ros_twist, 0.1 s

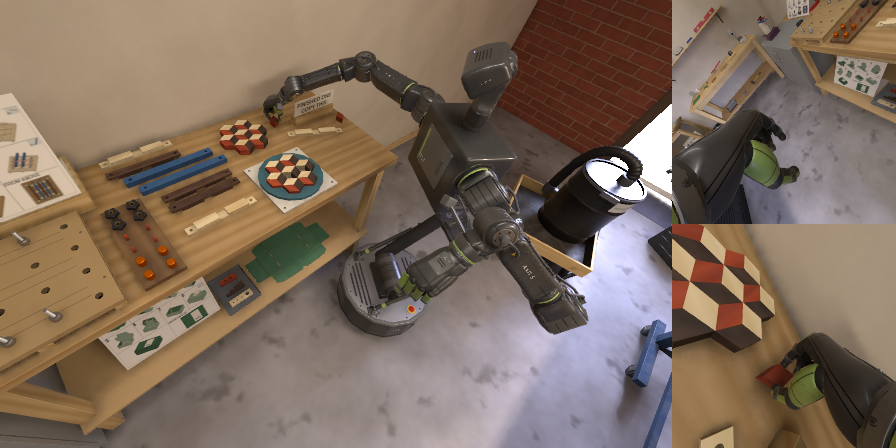R 566 -572 34, -10 -16 -98, 85 -52 0, 17, tips 15 25 124, 16 69 125, 6 44 71, -10 41 63, -21 39 57. L 335 429 282, 1 0 -100, -97 -26 -1, 29, tips 14 -16 124, 15 -77 125, 6 -43 74, -10 -41 66, -21 -39 59. Base. Camera 647 678 889, -23 -57 -79, -97 20 14

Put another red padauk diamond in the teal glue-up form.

right_twist: {linear: {x: -0.011, y: 0.035, z: 0.117}, angular: {x: 0.01, y: 0.02, z: 0.27}}
right_gripper: {position: 0.002}
right_thumb: {thumb_x: 0.000, thumb_y: 0.000, thumb_z: 0.000}
right_index: {index_x: 0.000, index_y: 0.000, index_z: 0.000}
right_middle: {middle_x: 0.000, middle_y: 0.000, middle_z: 0.000}
right_ring: {ring_x: 0.000, ring_y: 0.000, ring_z: 0.000}
right_little: {little_x: 0.000, little_y: 0.000, little_z: 0.000}
left_twist: {linear: {x: 0.000, y: 0.000, z: 0.000}, angular: {x: 0.00, y: 0.00, z: 0.00}}
left_gripper: {position: 0.029}
left_thumb: {thumb_x: 0.000, thumb_y: 0.000, thumb_z: 0.000}
left_index: {index_x: 0.000, index_y: 0.000, index_z: 0.000}
left_middle: {middle_x: 0.000, middle_y: 0.000, middle_z: 0.000}
left_ring: {ring_x: 0.000, ring_y: 0.000, ring_z: 0.000}
left_little: {little_x: 0.000, little_y: 0.000, little_z: 0.000}
cmd_vel: {linear: {x: 0.000, y: 0.000}, angular: {z: 0.00}}
